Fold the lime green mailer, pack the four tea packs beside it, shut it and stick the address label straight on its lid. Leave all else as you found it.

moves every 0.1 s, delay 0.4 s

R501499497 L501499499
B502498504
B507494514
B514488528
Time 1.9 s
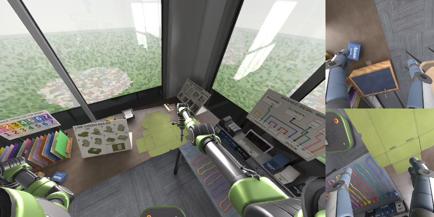C543 R541695388500600500498500600126t500425646i512574647m488574647e550608325 L317695281500600500502500400126t500575645i512426647m488426647e396637263

B520482541
B526478552
R503500500 B532474561
B536471569
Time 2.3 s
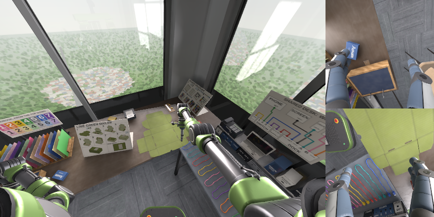C543 R542695388500600500498500600126t500425646i512574647m488574647e551608326 L318695282501600500502500400126t500575645i512426647m488426647e397637265

B537469574
B538469576
B538470574
B536472571
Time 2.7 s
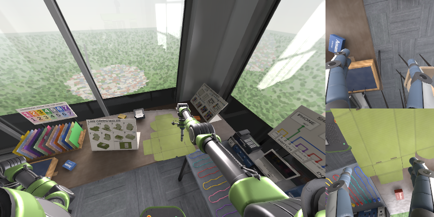C543 R541695388500600500498500600126t500425646i512574647m488574647e550608326 L317695282500600500502500400126t500575645i512426647m488426647e396637264

B533474565
B528477556
B522481545
B516486533
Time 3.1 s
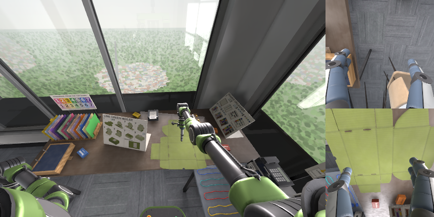C543 R541695388500600500498500600126t500425646i512574647m488574647e549608325 L317695281501600500502500400126t500575645i512426647m488426647e395637263

B509492519
hold
hold
hold
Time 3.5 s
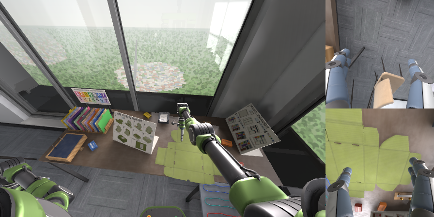C543 R541695387500600500498500600126t500425646i512574647m488574647e549608323 L317695281500600500502500400126t500575645i512426647m488426647e395637263

hold
hold
hold
hold
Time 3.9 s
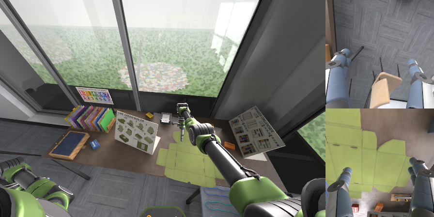C543 R541695388500600500498500600126t500425646i512574647m488574647e550608325 L317695281501600500502500400126t500575645i512426647m488426647e396637264

hold
hold
Rt500501500i500498500m500498500
Ri500495501m500495501
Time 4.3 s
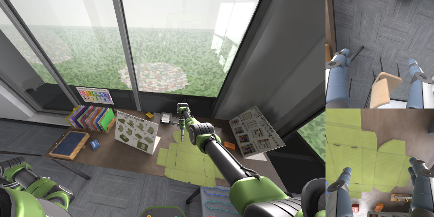C543 R541695388500600500498500600126t500425646i512574647m488574647e550608325 L317695281500600500502500400126t500575645i512426647m488426647e396637263

Rt500501500i500481505m500481505
Ri500481505m500481505
Ri500481504m500481504
Ri500481502m500481502
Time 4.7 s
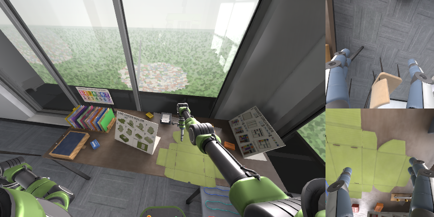C543 R541695388500600500498500600126t500426646i512571647m488571647e550608325 L317695281501600500502500400126t500575645i512426647m488426647e396637264

Ri500481501m500481501
Ri500481500m500481500
Ri500481499m500481499
Ri500482498m500482498
